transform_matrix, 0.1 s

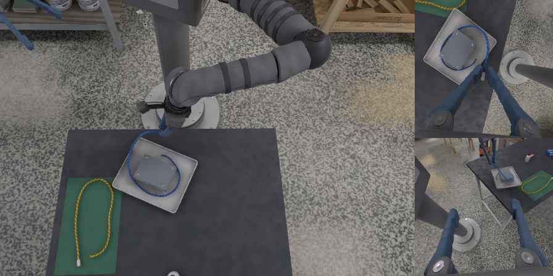R 388 -227 297, 9 83 -55, 100 -7 6, 124. L 505 207 158, 17 -25 -95, -90 -44 -4, 8. Camera 812 436 1035, -35 -10 -93, -36 93 4
right matrix: -0.009 0.996 0.086 0.388 0.557 -0.066 0.828 -0.227 0.830 0.056 -0.555 0.297; gripper: 0.124
left matrix: 0.407 -0.898 0.165 0.505 -0.864 -0.437 -0.251 0.207 0.298 -0.040 -0.954 0.158; gripper: 0.008

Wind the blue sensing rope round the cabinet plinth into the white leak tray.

right matrix: -0.009 0.996 0.085 0.388 0.559 -0.066 0.827 -0.227 0.829 0.055 -0.556 0.297
left matrix: 0.176 -0.971 0.163 0.506 -0.947 -0.212 -0.240 0.232 0.268 -0.112 -0.957 0.128; gripper: 0.006
